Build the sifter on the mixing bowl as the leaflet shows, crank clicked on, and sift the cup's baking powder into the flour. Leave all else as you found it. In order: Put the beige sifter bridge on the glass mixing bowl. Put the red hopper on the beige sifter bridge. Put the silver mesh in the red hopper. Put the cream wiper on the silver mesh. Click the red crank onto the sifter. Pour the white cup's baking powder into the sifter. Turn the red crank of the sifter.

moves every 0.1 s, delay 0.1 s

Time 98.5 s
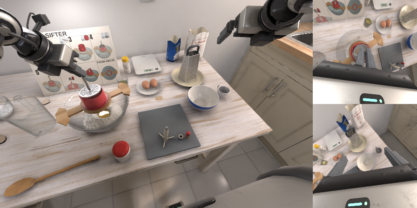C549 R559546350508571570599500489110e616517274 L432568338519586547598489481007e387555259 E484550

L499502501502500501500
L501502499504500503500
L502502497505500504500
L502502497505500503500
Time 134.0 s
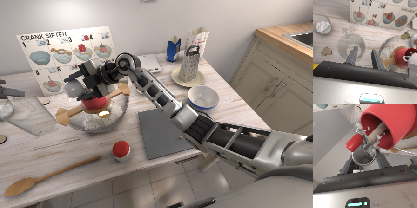C549 R424576327408538494537581455058e527585290 L381575320489578562598500518040e369548218 E484550

R500499504492508507500
R500500505493508507500
R500500504494508507500
R501499504494507507500
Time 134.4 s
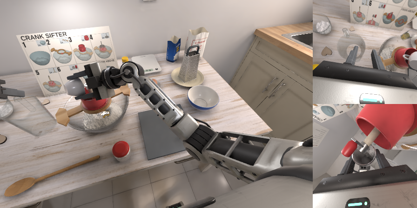C549 R424576329404527501521578441058e527589285 L381575320489578562598500518040e369548218 E484550

R501497504494507508500
R501497504494508508500
R501498504494508508500
R501498504494507508500
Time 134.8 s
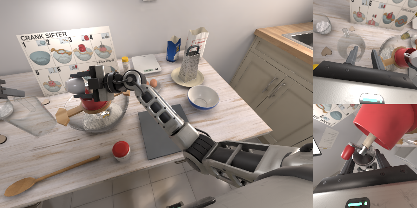C549 R425575331402517510506574433058e527592278 L381575320489578562598500518040e369548218 E484550

R501497503495507508500
R502498503495508508500e501506488
R502498503495507508500e506505494
R502498503496506507500e508503498
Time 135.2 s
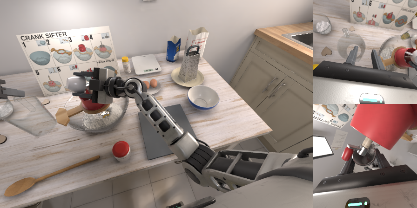C549 R425574332402506520489568427058e526595272 L381575320489578562598500518040e369548218 E484550

R501499502497504504500
R501500501499502503500e505501501
R500499500500501502500
hold
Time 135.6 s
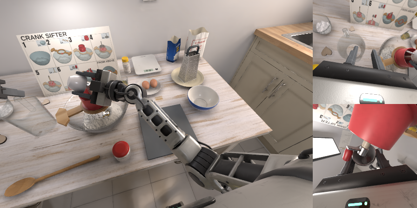C549 R426573333404500526480563425058e529596272 L381575320489578562598500518040e369548218 E484550

hold
R500500500
hold
hold
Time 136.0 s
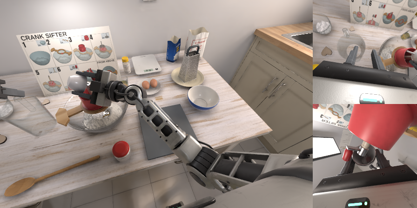C549 R426573333404499527479563425058e529596272 L381575320489578562598500518040e369548218 E484550

hold
R500500499501498498500
R499501498502496495500
R498502497505492491500
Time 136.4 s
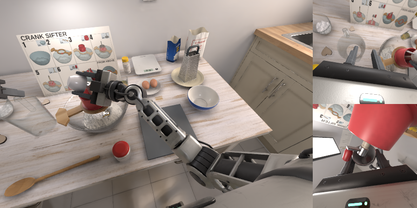C549 R426573333403500526480564425058e529596272 L381575320489578562598500518040e369548218 E484550

R497503495508489487500
R497503493510487485500
R498505491512485484500
R499504491514484484500
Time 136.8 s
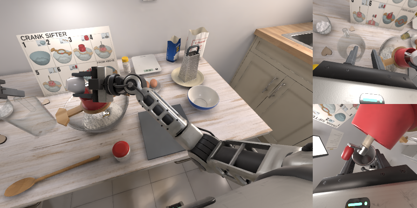C549 R424574331402515512503573432058e531592282 L381575320489578562598500518040e369548218 E484550

R500502492514484485500
R500501491515484485500
R501500491516484486500
R502500491517484488500
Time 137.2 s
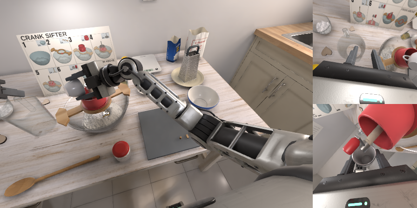C549 R424576327407537495535581453058e531583294 L381575320489578562598500518040e369548218 E484550

R503501492518484489500
R504502492518484490500
R505502492519484491500
R506503492519484492500
